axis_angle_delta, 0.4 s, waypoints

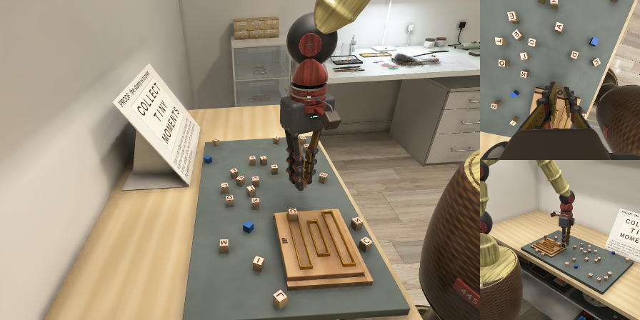R 397 -283 101, -1 0 -100, -100 3 1, 15. Camera 703 157 472, -30 -80 -53, -93 38 -5

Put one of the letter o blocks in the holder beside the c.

position: 5.0 5.8 0.0; rotation: 0.07 0.44 -0.89 15.0; gripper: 0.0
